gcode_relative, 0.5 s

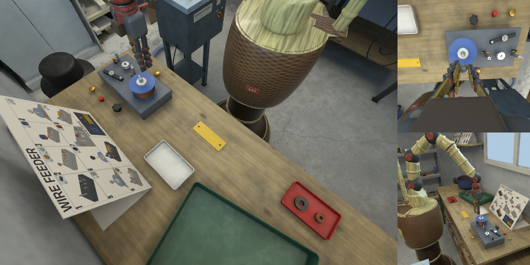R 370 -382 954, 0 -1 -100, -32 -95 1, 21. Camera 748 3 1438, -40 -17 -90, -43 90 2

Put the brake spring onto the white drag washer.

G91 G1 X18.2 Y-5.8 Z-11.1 A0.0 B0.0 C0.0 S15.6
